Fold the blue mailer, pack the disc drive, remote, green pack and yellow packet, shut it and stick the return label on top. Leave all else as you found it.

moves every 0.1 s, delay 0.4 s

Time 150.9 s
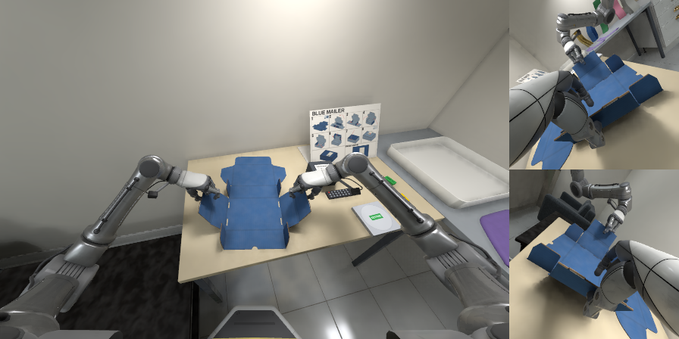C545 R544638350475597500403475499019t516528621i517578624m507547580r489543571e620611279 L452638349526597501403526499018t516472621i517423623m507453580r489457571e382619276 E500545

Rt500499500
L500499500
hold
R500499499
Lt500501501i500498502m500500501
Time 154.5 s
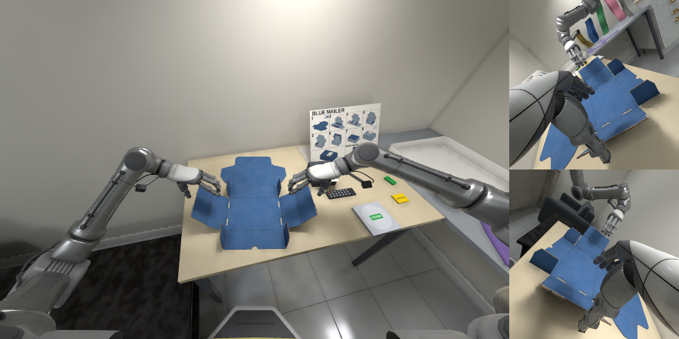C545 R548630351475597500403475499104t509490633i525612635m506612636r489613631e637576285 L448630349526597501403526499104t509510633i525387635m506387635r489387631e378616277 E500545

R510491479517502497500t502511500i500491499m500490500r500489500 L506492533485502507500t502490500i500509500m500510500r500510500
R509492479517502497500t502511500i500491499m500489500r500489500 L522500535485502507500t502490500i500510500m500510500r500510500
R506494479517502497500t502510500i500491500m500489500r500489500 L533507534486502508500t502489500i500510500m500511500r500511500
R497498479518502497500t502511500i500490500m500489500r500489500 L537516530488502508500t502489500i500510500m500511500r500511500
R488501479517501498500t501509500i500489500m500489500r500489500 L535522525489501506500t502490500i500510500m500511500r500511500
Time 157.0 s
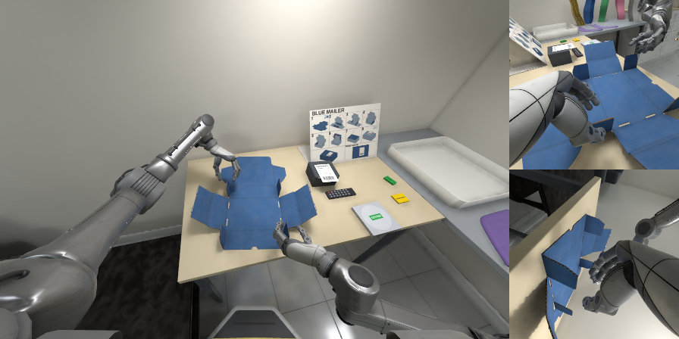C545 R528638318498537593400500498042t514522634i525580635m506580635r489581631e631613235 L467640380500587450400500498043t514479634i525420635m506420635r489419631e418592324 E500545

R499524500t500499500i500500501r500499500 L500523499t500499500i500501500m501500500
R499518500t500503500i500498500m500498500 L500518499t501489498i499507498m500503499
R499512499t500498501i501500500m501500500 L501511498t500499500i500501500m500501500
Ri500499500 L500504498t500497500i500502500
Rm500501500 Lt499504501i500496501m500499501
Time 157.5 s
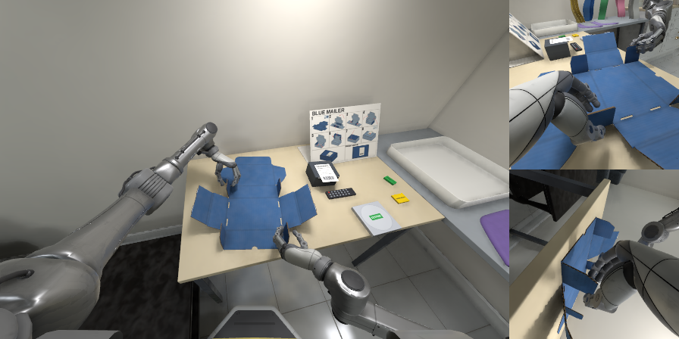C545 R528649318499537593400500498030t515529634i525575635m506575635r489576631e627617229 L467651380501586450400500498035t514475634i525425635m506425635r489424631e423593324 E500545

R500499499t500499500 L499499499
Rt501504500i500496500m500497500r500497500 Lt500500501i500502500m500502500r500503500
Rt501506500i500494500m500495500r500495500 Lt501497501i500504500m500505500r500505500
Ri500494500m500495500 Lt501496500i500504500m500505500r500505500
Rt501505500i500494500m500495500r499495500 Lt501495500i500504500m500505500r500505500
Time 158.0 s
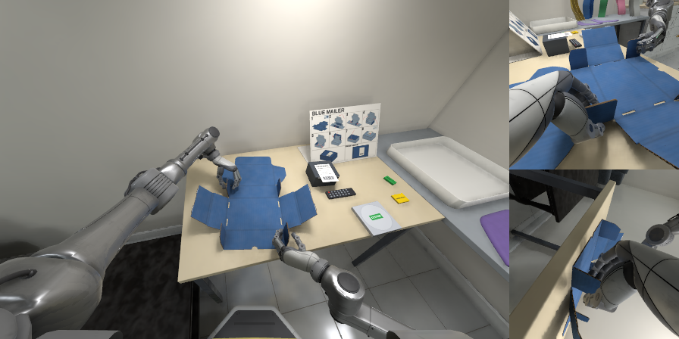C545 R528654318498537593400500498032t515527634i525574636m507575635r489576631e623620225 L467655380501587450400500498030t515472634i525427635m506425635r489424631e426593325 E500545

Rt501504500i500494500m500495500r499495500 Lt501495500i500504500m500505500r500505500
Rt501504500i500493500m500495500r500495500 Li500504500m500505500r500505500
Rt501504500i500493500m500495500r500495500 Lt501496500i500504500m500505500r500505500
Rt501504500i500493499m500495500r500495500 Lt501496500i500504500m500505500r500505500
Rt501504500i500493499m500495500r500495500 Lt501496500i500505500m500505500r500505500
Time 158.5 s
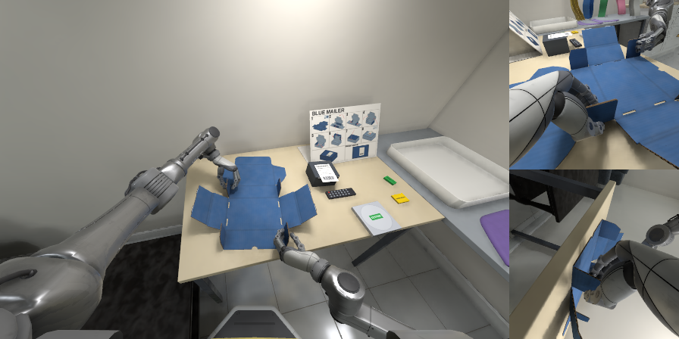C545 R528654318498537593400500498019t516533634i525568636m507569635r489570631e623620225 L467655380500587450400500498023t515469634i525430635m506430635r489430631e426593325 E500545

Rt501504500m500495500r500495500 Lt501496500i500505500m500505500r500506500
Rt500500499i500499500m500495500r500495500 Lt501496500i500505500m500505500r500506500
Rt500502500i499498500m500497500r500495500 Lt501496500i500505500m500505500r500505500
Rt502515495i498491496m500497498r500493500 Lt500498500i500505500r500501500
Rt504530487i496482492m499494496 Lt501487495i499506497m500503497r500503499
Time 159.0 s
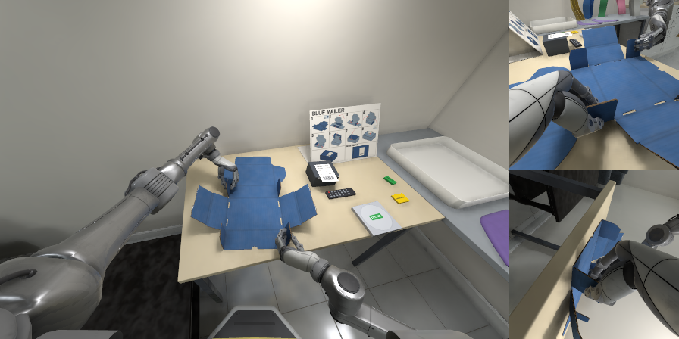C545 R528654318498537593400500498004t517539635i525557636m507561636r489562631e623620225 L467655380500587450400500498007t516462634i525438635m506439635r489439632e426593325 E500545

Rt505540478i494476487m499491494 Lt503472487i497513493m500507495r500506498
Rt505538479i493475487r500493497 Lt505460478i496519489m499511493r500508497
R499497501496500500500t505537480m500491495r501492496 L500497497503500500500t505463480m499512494r500508496
R498493504489500500500t504537480 L500495495509500500500t504464480i497521489r500509496
R498491507484500500500t504537480i493475487 L500493492514499500500t504464480
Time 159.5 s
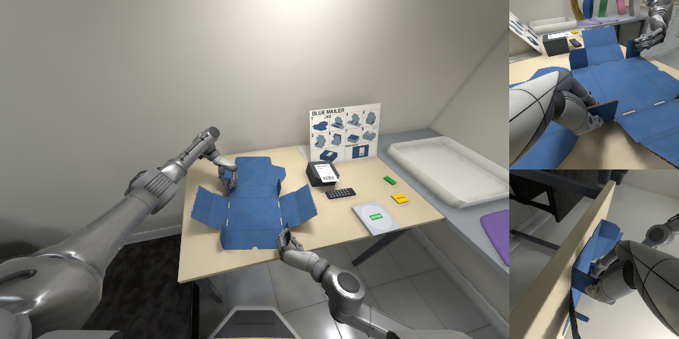C545 R528653318498537593400500498000t517543634i527557636m506556634r488554632e623620225 L467655380500587450400500498000t517458634i525444635m506443635r489443632e427593325 E500545

R498491508482500499500t504538480r500494497 L500493490516499500500t504464480r501507497
R498491508481500499500t505538479 L500493489517500499500t504465481
R499492509480500499500t505538479m498493496 L500493489517500499500t504465481
R499492510481500500500t505538479 L501494489516500500500t504465481
R498492511481500500500t505538479r500495498 L501496489516500500500t503465481
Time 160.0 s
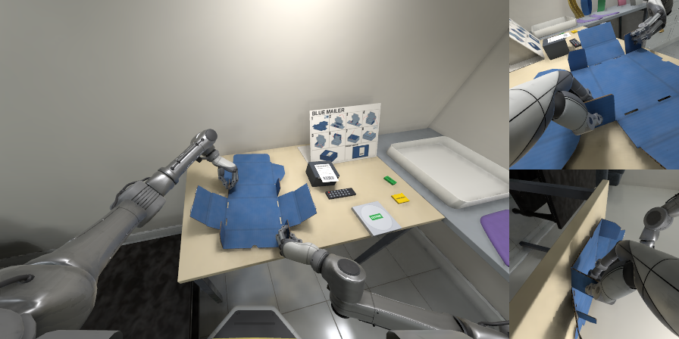C545 R528652320498550587400499498000t517543634i526556636m507555633r489553631e629614240 L468654379500592461400499498000t518456633i523443635m507444635r488445632e417600319 E500545

R498493512480500500500t505538479 L501496489516500499500t503465481i498522489
R498494512480500500500t505538479r500494497 L500497489516500499500t503465481
R498495512481500500500t504538479 L500497488517500500500t503465481
R498496513481501500500t504538479 L501498488517501500500t503465481m499511493
R498497513481501500500t504538479 L501499488516501500500t503465481
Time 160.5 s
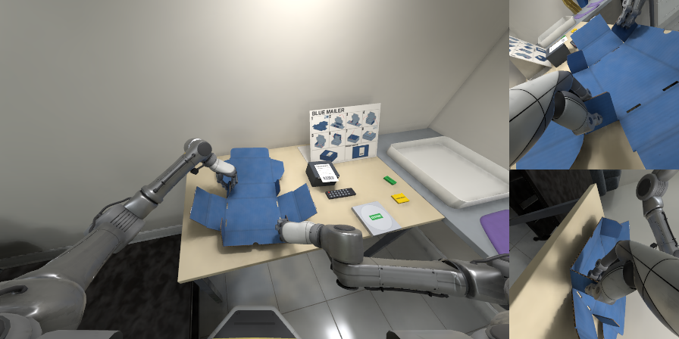C545 R528649325499578562400500498000t517542634i526555635m505555633r489554631e634599267 L468651375499600494400499498000t518456633i523443635m507444635r489445631e402610306 E500545

R498498513481500500500t504539479m501493497r500495498 L501500488516500500500t503465481
R498499514480500500500t504539479e486458539 L502500488517500500500t503465481
R498500513480501500500t504539479e482459538 L502501488517500500500t503465481
R498501513481501500500t504538479m499494497 L501501489517501500500t502465481
R499502513481501500500t504538479r501494497 L501502489517501500500t502465481r500507497
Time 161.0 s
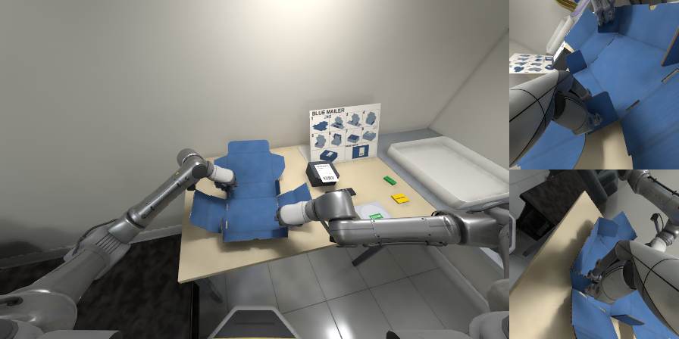C545 R528649330500594535400501498000t517542634i526555635m505555633r489553631e633580288 L468650371499598521400500498000t518456633i523442635m506444635r489445631e394617293 E500545

R499504513481501500500t504538479 L501503489517500500500t502465481
R498504513481501500500t504538479 L501504489518500500500t502465482
R497505512481500500500t504538479 L501504490518500501500t502465481
R497506512481500500500t504538480 L501505490517500501500t502466481r500508496
R497505509485500500500t504538480 L501504492514500500500t502466481
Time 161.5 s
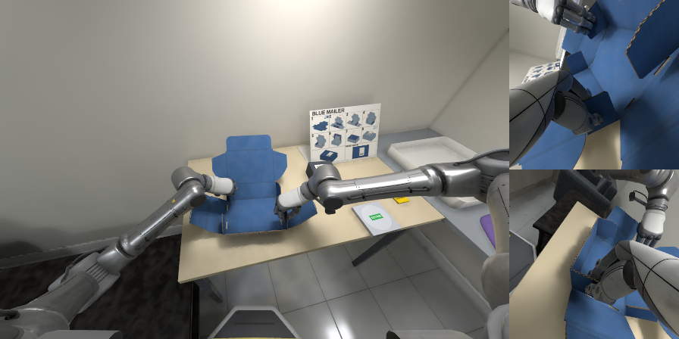C545 R528649335501600500400501498000t517542634i526555635m506555634r488554631e625560306 L468650367499587550400500498000t518456633i523443635m506444635r489445632e391625278 E500545

R497502504492500500500t504538480 L501503495508500500500t502466481i497521489
Rt503538479 Lt501466481
Rt503538479 Lt501466482
Rt503538479 Lt501466482i496520490
Rt503538479 Lt501466482
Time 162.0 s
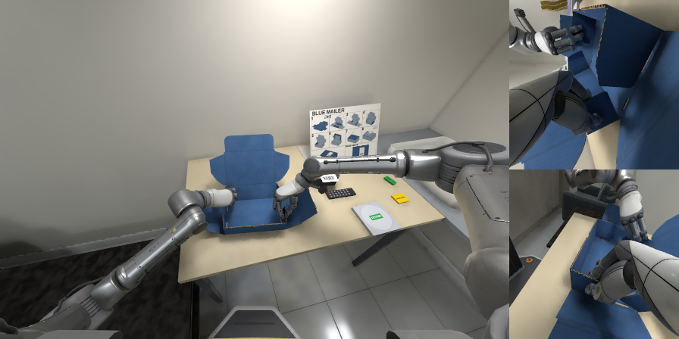C545 R528652340501594467400500498000t517542634i526555636m506555634r489554631e614562315 L468651362499568573400500498000t518456633i523443635m506444635r489445632e392633261 E500545

R498501502498499500500t503538479 L499502497501500500500t501466482i496520490
R497503504496496500500t503538480 L498503493503498500500t501466482i498521489
R496503503496495500500t503538480 L498503491504497500500t501466482
Rt503538480e490505506 L498504490504497501500t501466482
R498501500499500500500t503538480 L498505490505497501500t501466482r500508496
Rt503538480 L498506490507498500500t501466482
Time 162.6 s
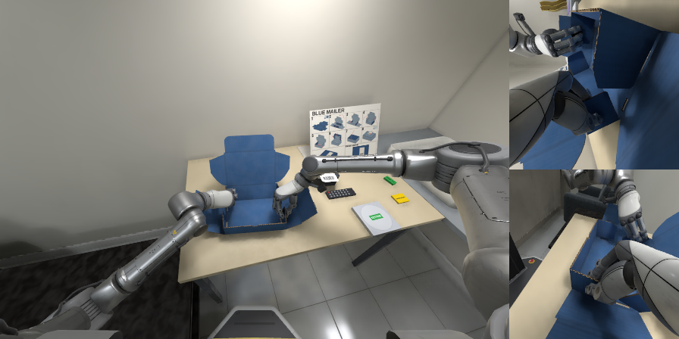C545 R528652341501594465400500497000t517542634i526555636m506555634r489554631e613563316 L468651362498567574400500498000t518456633i523443635m506444635r489445632e392633259 E500545

Rt503538480 L499508491510498500500t500466482m499511494
Rt503538480 L500509491513499501500t500466482
Rt503538480 L500508492510500501500t500466482i498520490
Rt503538480 L499506496t500466482
Rt503538480 L499504499501499500500t500466482
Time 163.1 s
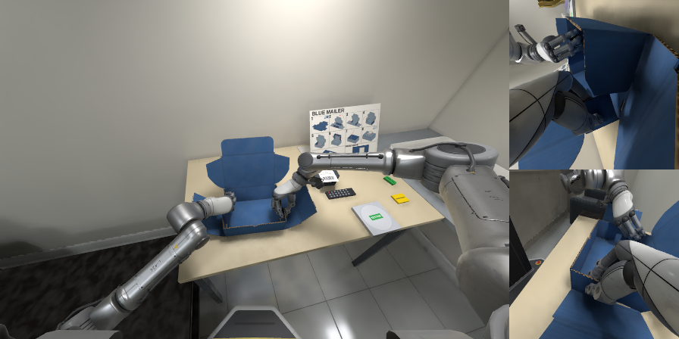C545 R527652341503592461400500492000t517542634i526555636m506555634r489554631e610565318 L467652358495560580400500493000t518456633i523443635m506444635r488445631e396637249 E500545

Rt503538480i493476487 Lt500466482
Rt503538480 Lt499466482
Rt503538480 Lt499466482
Rt503538480 L498504498t499466482
Rt503538480 L497504497499499499500t499466482r501508496
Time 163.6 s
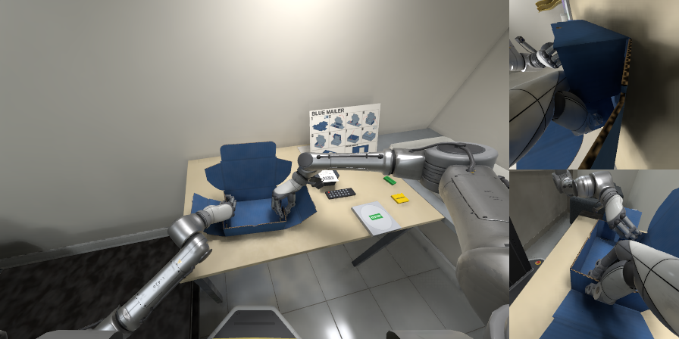C545 R527653341503592461400500492000t517542634i526555636m506555634r489554631e610565318 L467653356493547588400500493000t518456633i522443635m505444635r488445631e400640240 E500545

Rt503538480m500494498 L497505496499498499500t499466482i498520490
Rt502538480 L497505496500497500500t498466482
Rt502537480 L497505495t498466482
Rt502537480 L496505495499498499500t498465482i497517492r500508496
Rt502537480i493475487 L496505496t498465482
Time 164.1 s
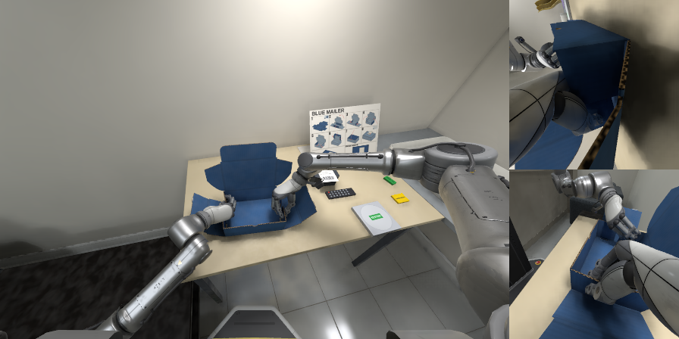C545 R527653341503592461400500492000t517542634i526555636m506555634r489554631e609565318 L467653355493547588400500492000t518456633i522443635m505444635r488445631e400640239 E500545

Rt502537480 Lt498465482i498519491
Rt502537480 Lt498465481i501522488
Rt502537480 Lt498465482i501521489r500507496
Rt502537480 Lt497465482i498518491
Rt502537480 Lt497464481i497515492m501510495
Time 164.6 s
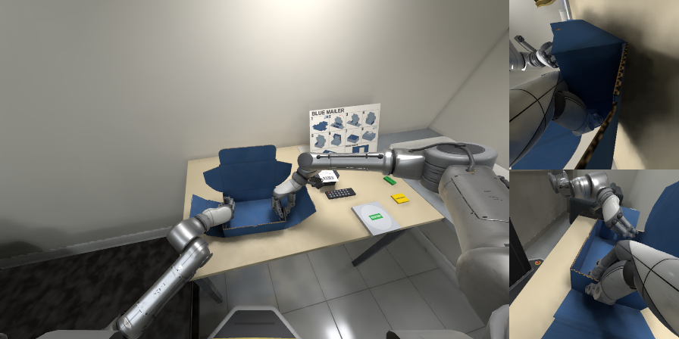C545 R527652342503592461400500492000t517542634i526555636m507555634r489554631e609565318 L466653354490547588401500489000t517457633i520444634m505444634r489445631e402641235 E500545

Rt502537480 L499505499500499500500t497464481r501506497
Rt502537480 L499507497503498503500t497464481i498516492
Rt502537480 L499508495506498506500t497465482i499519491
Rt502537480 L499508496505498505500t497465482i500520490r500506497
Rt502537480i494475486 Lt505463479r500503499
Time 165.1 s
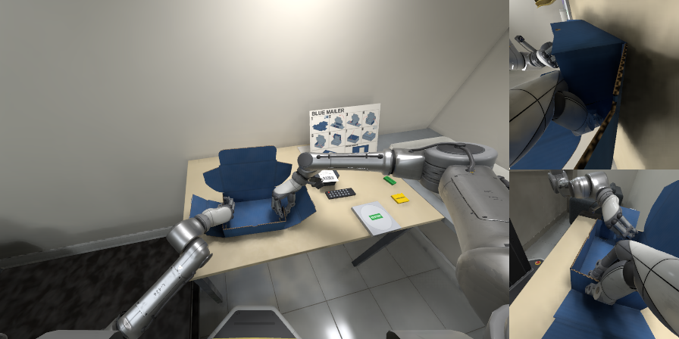C545 R527652342503592461400500493000t517542634i525555636m507555634r489554631e609565318 L466653354490547588401500489000t517458633i524445634m505445634r488445630e402641235 E500545

Rt502537480 L498507498t505462479
Rt502537480i494475486 Lt505462480
Rt501529487i496481491m500496498r500495498 Lt505463480i496519490
Rt500510496i499493497m500499499r500498499 Lt505463480r500504498
Rt500499500i500501500m500501500r500501500 Lt505463479
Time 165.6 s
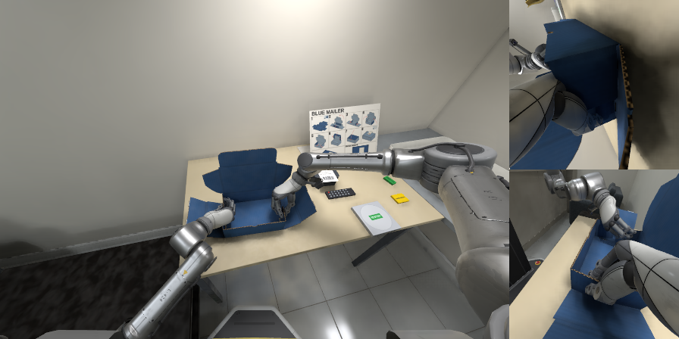C545 R527653342503592461400500493000t517542634i525556636m507555634r489554631e609565319 L465654353485542590401495486000t517457633i524444634m507445634r489445630e406642232 E500545

Lt505463479
Ri500501500m500501500r500501500 Lt505462479
Rt500500499m500501500r500501500 Lt505463479r500503499
Rt500498500i500503500m500503500r500503500 Lt505463479
Rt499494499i500509499m500507500r500509500 Lt505463479
Rt498490500i499512499m500510501r500512500 Lt505463479
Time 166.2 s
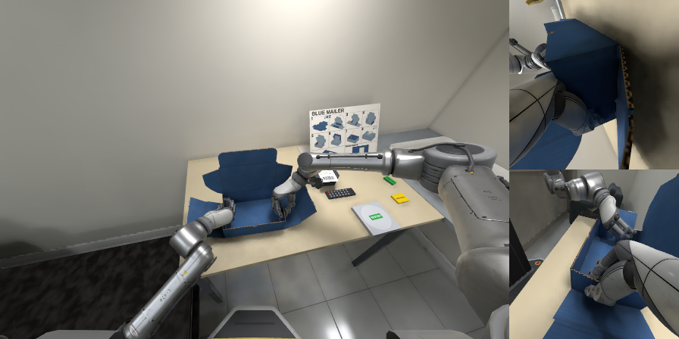C545 R527653342503592461400500493001t517540634i525557636m507557634r489555631e609565318 L466654353485542589401495486000t517457633i525444634m507445634r489445630e406642232 E500545

Rt498490500i500512500m500512501r500513500 Lt505463479r500504498
Rt498491501i500510501m500511501r500511500 Lt505463479
Rt499496500i500506500r500508500 Lt505463479
Rt500498500 Lt505463479
Lt505463479
R500497500 Lt505463479
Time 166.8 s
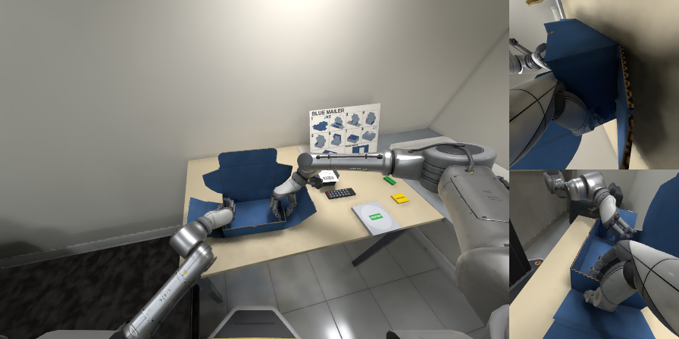C545 R527653342503592461400500493022t515531634i525569635m507567635r489568631e609566318 L466654353485542589401495486000t517457633i525444634m507445634r489445630e406642232 E500545

R500485501501500502500 Lt505463479
R501472503502500504500 Lt505463479
R504466504502501506500e512486494 Lt505463479
R508467505502501507500e515487491 Lt505463479
R520473509504501509500e521495484 Lt505463479
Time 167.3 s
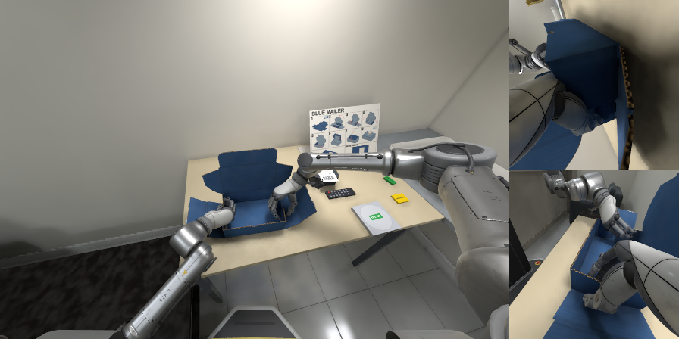C545 R527652342503592461400500493032t515526634i525575635m507574635r489576631e609565318 L466654353485542589401495486000t517457633i525444634m507445634r489445630e406642232 E500545

R531480513505501512500e526502477 Lt505463479
R539483515505502514500e525505476 Lt505463479
R542486516505502515500t500501501m500499500r500499500e523509475 Lt505463479
R543493516505502516500t500502500r500498500e518514478 Lt505463479
R543500515505502515500t501510498i500495499m500496499 Lt505463479
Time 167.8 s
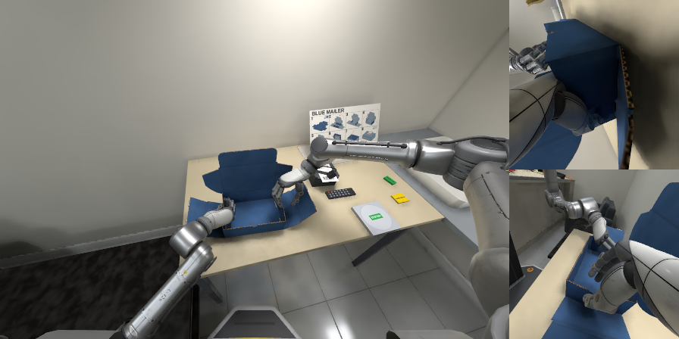C545 R531637345491594466401488493033t515526634i525575635m507575635r489576631e618559313 L466654353485542589401495486000t517457633i525444634m507445634r489445630e406642232 E500545

R543506515505502515500t500501500i500498500m500499500 Lt505463479
R541512514506502515500t500505499m500498499e502540485 Lt505463479
R532523512506502515500t499496501m500501500e494553486 Lt505463479
R523534509505502515500e485554491 Lt505463479
R512538506505502514500e478550499 Lt505463479
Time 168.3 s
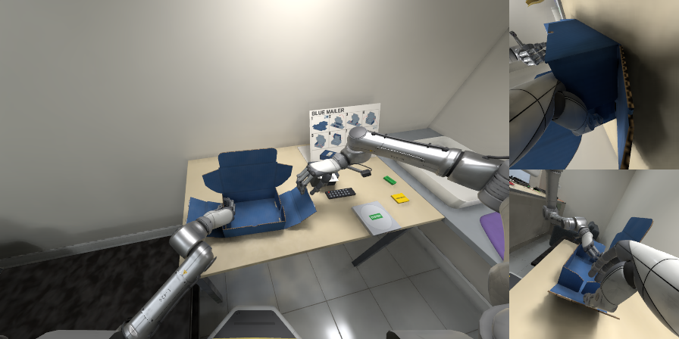C545 R552630354464591478408462494028t515529634i525574635m507573635r489574631e630563300 L465653353485542589401495486000t517457633i525444634m507445634r489445630e406642232 E500545

R502536504505501512500e474545501 Lt505463479
R488524500503501507500 Lt505463479
R478511496501501503500 Lt505463479
R484503496 Lt505463479
R493500498 Lt505463479
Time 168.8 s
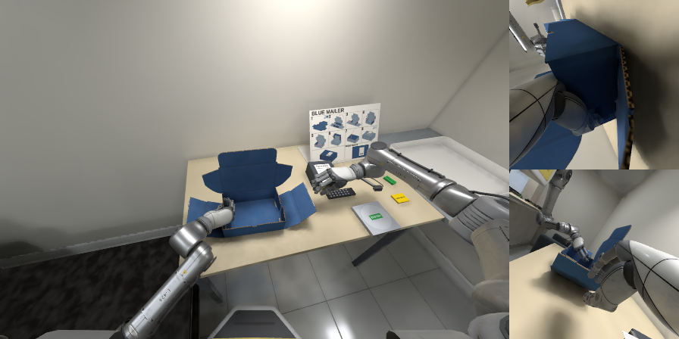C545 R567643361439578489422438492028t515529634i525573635m507573635r489574631e626588294 L465654353485542589401495486000t517457633i525444634m507445634r489445630e405642232 E500545

Lt505463479
Lt505463479
Lt505463479
Lt505463479
Lt505463479
